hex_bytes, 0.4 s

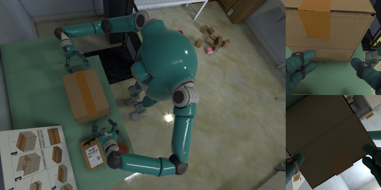R -240 788 433, 50 22 -84, 79 -50 35, 99, tips 0 -59 145, 12 57 147, -12 58 147. L -61 791 99, -32 61 72, 92 1 40, 59, tips 0 39 146, 12 -37 147, -12 -38 147. Base. Camera 931, 19 92 33, 98 -21 0

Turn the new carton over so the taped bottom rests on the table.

8097E790A8008008003618008008008008008008008008008618118FC800800800864800800800800800800800800800800800800
